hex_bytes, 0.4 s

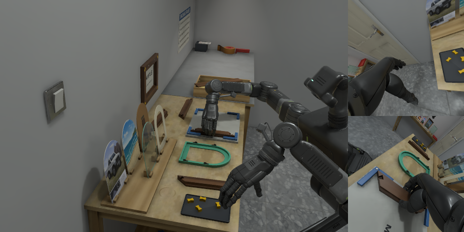R 217 771 1437, 1 100 1, -16 1 -99, 28, tips 16 24 124, 21 67 125, 4 67 125, -12 66 121, -27 64 110. L 212 610 747, 0 100 0, 96 0 27, 96, tips 15 12 123, 21 -106 124, 4 -106 125, -13 -107 122, -28 -104 102. Base. Camera 804, 1 43 90, 100 -3 0

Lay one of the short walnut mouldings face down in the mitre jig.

7FE8097F4800800800AC97FA6528868038EC84D7F886382680485A81480981A801800800800800800800000800800800800800800800800800800800800800800800800800800
